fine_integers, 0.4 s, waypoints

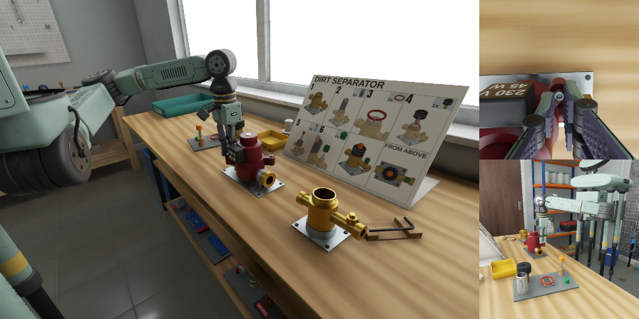R 640 -35 95, 0 0 -100, 28 96 0, 9. Base. Camera 178 -501 390, 65 61 -45, 65 -75 -7
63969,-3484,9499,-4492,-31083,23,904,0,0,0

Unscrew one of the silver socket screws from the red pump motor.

63974,-3263,9498,661,-31400,28,712,-8,-2,1
